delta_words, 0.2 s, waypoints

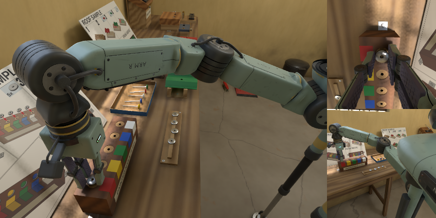R -149 371 237, 1 100 0, -99 1 12, 22. Base. Camera 479, 1 62 78, 100 -1 0

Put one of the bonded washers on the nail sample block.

R right 0 tipaway 0 close 2 B500500500
